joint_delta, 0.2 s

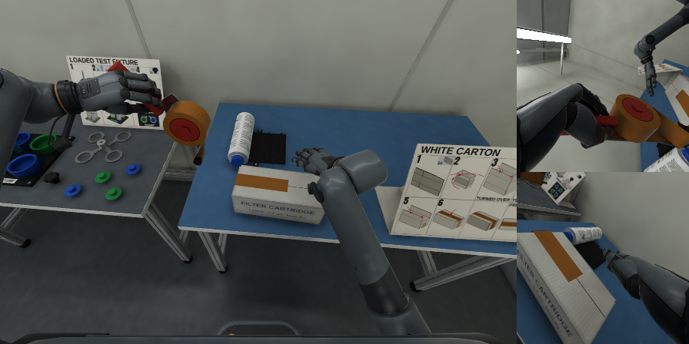R joints -2 13 -21 127 3 -81 14, 501 -155 948, 7 1 -100, 98 21 7, 27, tips 58 103 74, 33 142 97, 6 151 104, -22 144 97. L joints 14 54 11 104 124 -65 -80, 577 251 1156, 55 -56 -62, 8 77 -63, 16, tips 17 -29 123, 25 -60 124, 6 -62 123, -14 -61 121. Torso joints 719. Base. Head 0 52. Camera 127 1 1467, 62 0 -78, 0 -100 0

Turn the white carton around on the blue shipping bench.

R554497496484502434526501t500500500i500500499m500501499r500500500 L495499505505504501500485t505465486i498521490m500508496r500507498 B500500500 E500501
